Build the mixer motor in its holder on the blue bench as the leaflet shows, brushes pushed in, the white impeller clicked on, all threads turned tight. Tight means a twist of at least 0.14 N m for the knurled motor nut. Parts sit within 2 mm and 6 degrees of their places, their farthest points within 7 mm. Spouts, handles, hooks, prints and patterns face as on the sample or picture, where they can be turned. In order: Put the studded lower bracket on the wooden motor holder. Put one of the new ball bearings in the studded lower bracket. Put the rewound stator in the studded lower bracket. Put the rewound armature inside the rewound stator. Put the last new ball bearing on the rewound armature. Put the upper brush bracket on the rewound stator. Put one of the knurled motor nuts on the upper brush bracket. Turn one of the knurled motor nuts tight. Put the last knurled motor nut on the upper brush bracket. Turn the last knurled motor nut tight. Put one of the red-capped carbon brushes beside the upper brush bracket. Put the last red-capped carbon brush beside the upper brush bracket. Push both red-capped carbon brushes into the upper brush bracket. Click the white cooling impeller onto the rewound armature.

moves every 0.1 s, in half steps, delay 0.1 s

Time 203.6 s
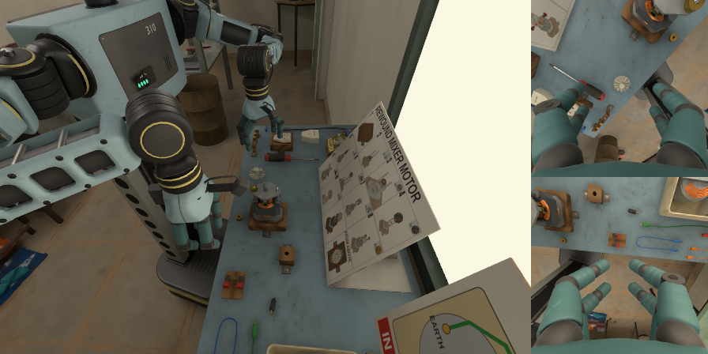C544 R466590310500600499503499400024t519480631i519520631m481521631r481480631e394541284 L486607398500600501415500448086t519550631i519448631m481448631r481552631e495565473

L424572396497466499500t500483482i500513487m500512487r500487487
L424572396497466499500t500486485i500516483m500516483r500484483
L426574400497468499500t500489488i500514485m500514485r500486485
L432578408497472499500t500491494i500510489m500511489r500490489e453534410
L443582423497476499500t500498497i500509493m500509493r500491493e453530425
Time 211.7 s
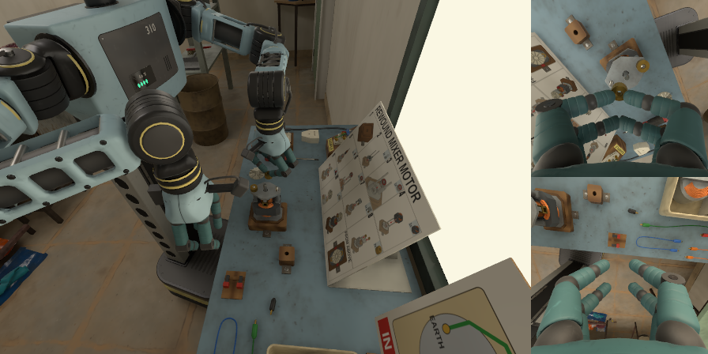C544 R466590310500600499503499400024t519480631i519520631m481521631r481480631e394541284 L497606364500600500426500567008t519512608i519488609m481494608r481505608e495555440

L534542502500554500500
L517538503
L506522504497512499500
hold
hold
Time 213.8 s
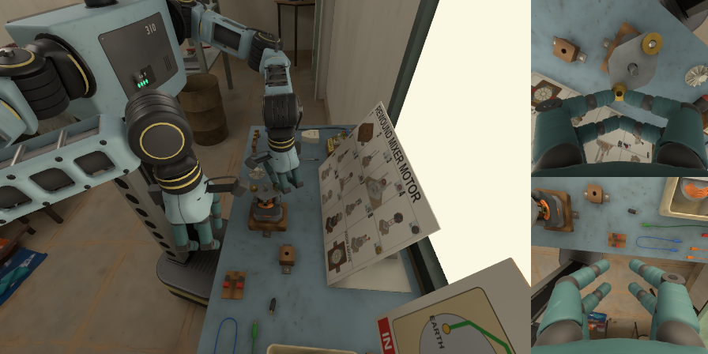C544 R466590309500600499503499400024t519480631i519520631m481521631r481480631e394541284 L501618362500600500457500590008t519512608i519487609m481494608r481505608e493559439

L499508503
L499508503
L499506503
hold
hold
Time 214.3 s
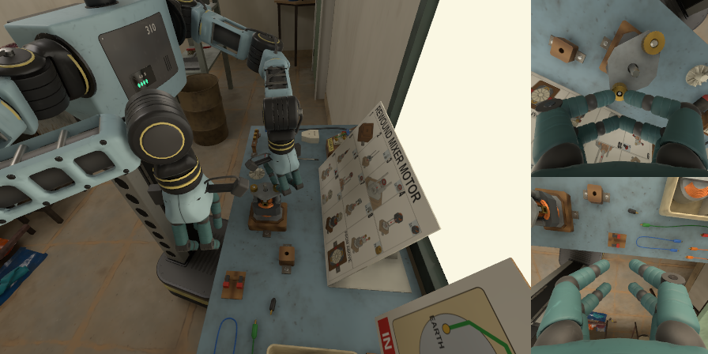C544 R466590310500600499503499400024t519480631i519520631m481521631r481480631e394541284 L502619362500600500457500590008t519512609i519488609m481494608r481505608e492559438

L501502497500536500500
L503502492500570500500e499486485
L500502487500598500500
L499502485500608500500
L497502484500612500500
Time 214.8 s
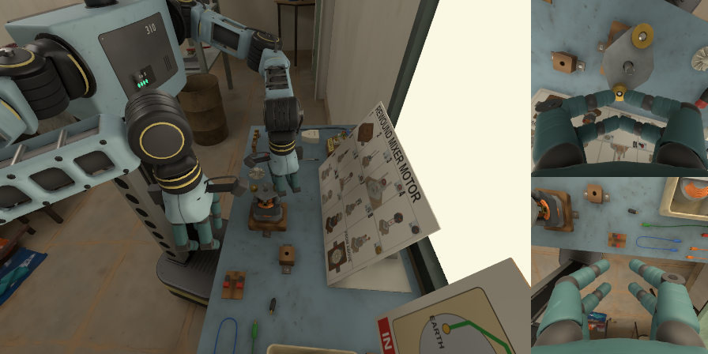C544 R465590310500600499503499400024t519480631i519520631m481521631r481480631e394541284 L502619361500600500484500599008t519512609i519488609m481494608r481505608e492557437

L495502485500614500500
L490502485499614498500
L489502485499614498500
L486502489499614498500e497486484
L486502489500610500500
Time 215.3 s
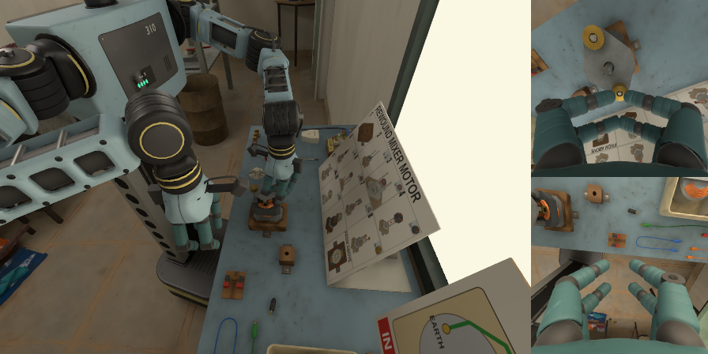C544 R466590310500600499503499400024t519480631i519520631m481521631r481480631e394541284 L501619357500600500563500578008t519512608i519488609m481494608r481505608e491555433

L488502494500580500500
L492502497500548500500
hold
hold
hold
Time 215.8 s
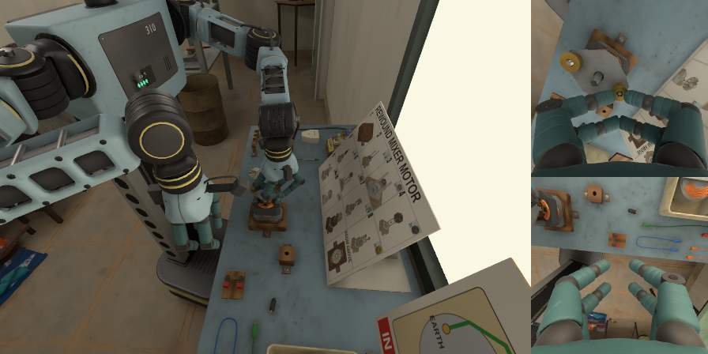C544 R465590310500600499503499400024t519480631i519520631m481521631r481480631e394541284 L500619356500600501589500545008t519512608i519488609m481494608r481505608e491554432

hold
L499498503
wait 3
Lt500495497i500509493m500507495r500494495
Lt500498499i500504498m500503498r500497498
Lt500501500i500499500m500499500r500501500
Lt500503500i500497500m500496500r500504500
Lt500504500i500496500m500496500r500504500
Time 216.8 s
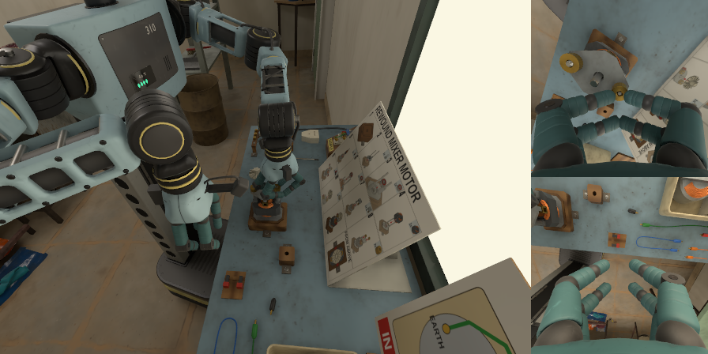C544 R465590309500600499503499400024t519480631i519520631m481521631r481480631e394541284 L499619356500600500590500544009t519512609i519488609m481493608r481507608e491554432

Lt500501500i500498500m500493500r500507500
hold
L499498503m500495501r500505501
L500496500500496500500m500498501r500502501
L504496505500462500500
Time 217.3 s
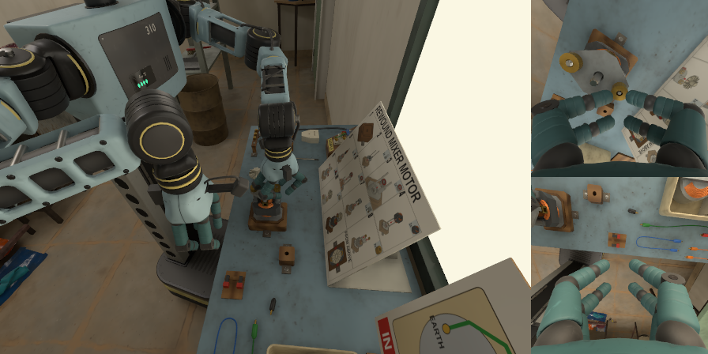C544 R466590310500600499503499400024t519480631i519520631m481521631r481480631e394541284 L500619356500600501590499544013t519514608i519485609m481486609r481514608e491554432

L509498509500418500500
L512498516499382498500
L512500521499362498500
L509498524500354500500e506510522
L506500526500350500500e507508523
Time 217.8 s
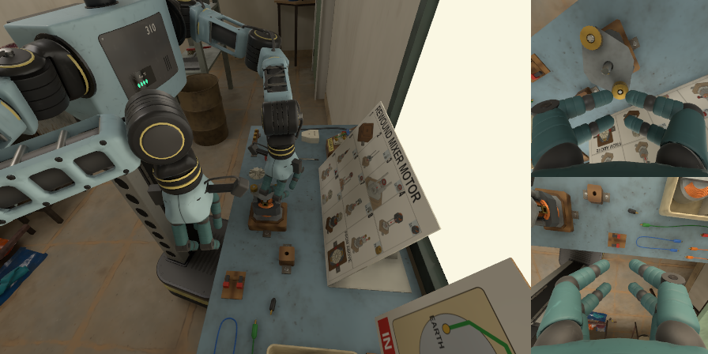C544 R466590309500600499503499400024t519480631i519520631m481521631r481480631e394541284 L502619358501600501547499588013t519514608i519485609m481486609r481514609e491555433

L502498528500350500500
L495498527500350500500
L491500527500350500500
L484500523500352500500
L488500517500386500500
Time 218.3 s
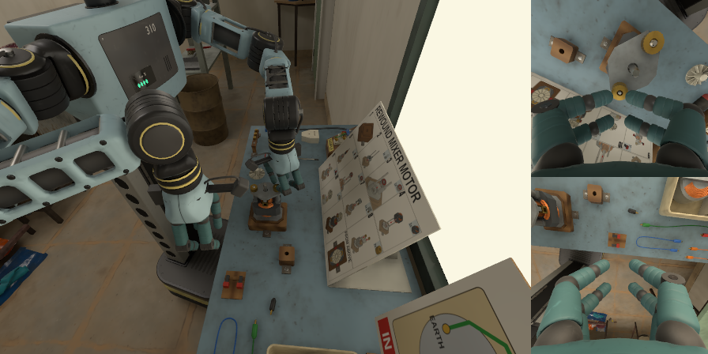C544 R466590309500600500503500400024t519480631i519520631m481521631r481480631e394541284 L501619363500600501449499586013t519514608i519485609m481486609r481514609e493558438

L490498511500430500500
hold
hold
L499500503
hold
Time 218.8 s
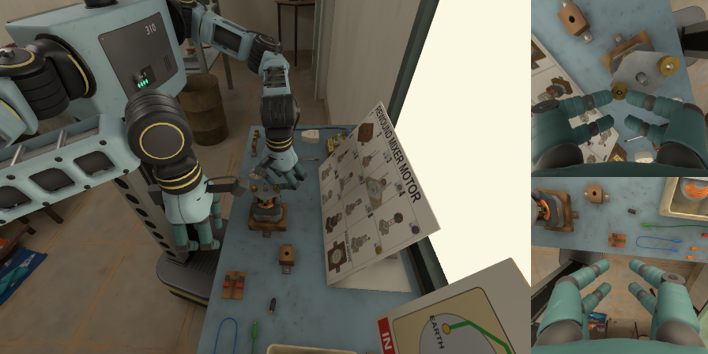C544 R466590309500600499503499400024t519480631i519520631m481521631r481480631e394541284 L500619364500600501419499558013t519514608i519485609m481486609r481514609e493561440

hold
L499506503
L499516503500504500500
L504518498500538500500e498494492
L510514493500582500500t500501501e498486487
L513512485499620498500i500501501e499482479
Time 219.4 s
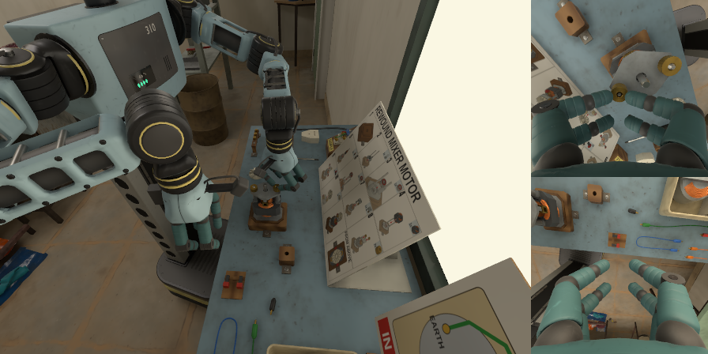C544 R465590310500600499503499400024t519480631i519520631m481521631r481480631e394541284 L500620364499600501422499562012t519513607i519485608m481486609r481514609e492561440

L511510481500642500500t500502503e496482473
L508510479499650498500t500502504e494486474
L502510477499654498500e493486470
L498510477499654498500t500502505e491488471
L492510477501654497500e489488472
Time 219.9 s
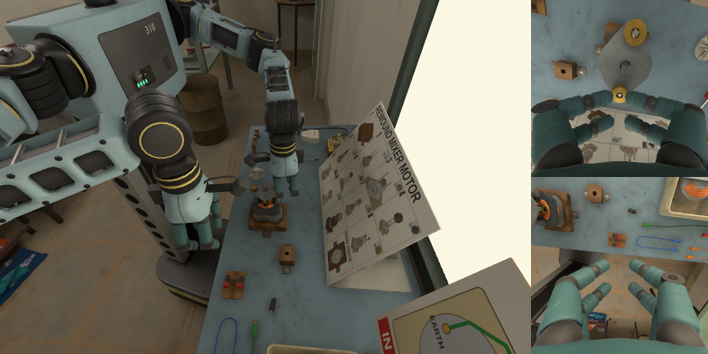C544 R465590310500600499503499400024t519480631i519520631m481521631r481480631e394541284 L502620360499600500500500600012t519514607i519485609m481486609r481514609e492557436

L486510480499654498500i500501501e492490477
L483512484499652498500t500503505
L483512488499618498500t500503505
L488512494499572498500
Lt500503506
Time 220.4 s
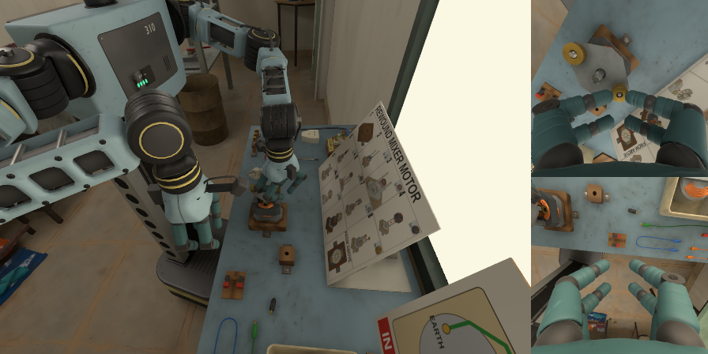C544 R465590310500600499503499400024t519480631i519520631m481521631r481480631e394541284 L500620356500600501584500554012t519514608i519485609m481486609r481514609e491554431

hold
Lt500504506
Lt501504505
L498512501
L499498503
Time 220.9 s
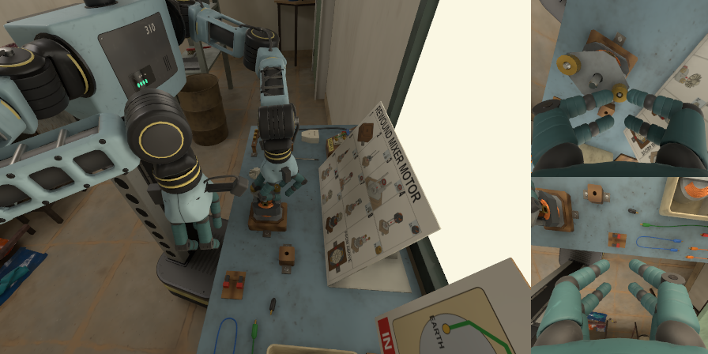C544 R465590310500600499503499400024t519480631i519520631m481521631r481480631e394541284 L499620356500600501591499541016t519517613i519486609m481486609r481514609e490554431

L500482504498498501500t500499499
L504478509498464501500t500498498
L510484513500418500500t500498497
L514492515500378500500t500497497i500502499
L513498518500358500500t500498497i500500499e504506514
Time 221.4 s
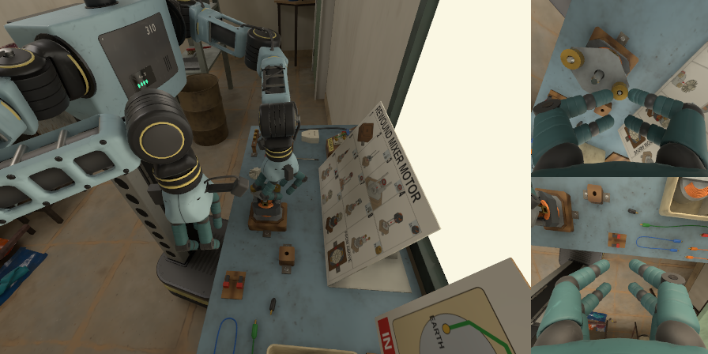C544 R465590310500600499503499400024t519480631i519520631m481521631r481480631e394541284 L500619357500600500578500562014t519516612i519486610m481486609r481514609e491555433

L510498522500352500500
L506498526500348500500
L500498529500348500500
L496498529500346500500
L491500527500346500500e504516522
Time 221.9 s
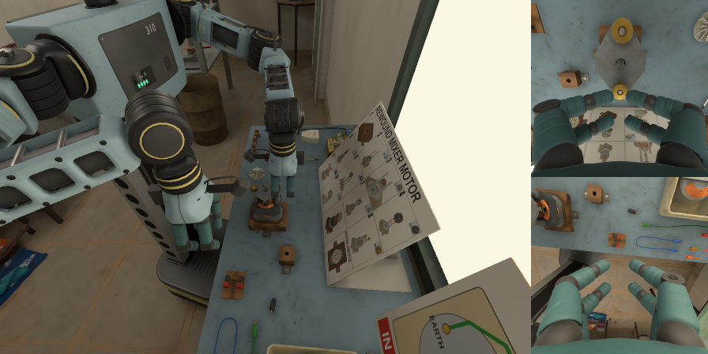C544 R466590310500600499503499400024t519480631i519520631m481521631r481480631e394541284 L502618361500600500488500599013t519515609i519486609m481486609r481514609e493557437

L486500522500350500500e502516519
L486508518500384500500
L490518511500434500500
L499518503500506500500
L508512494500572500500
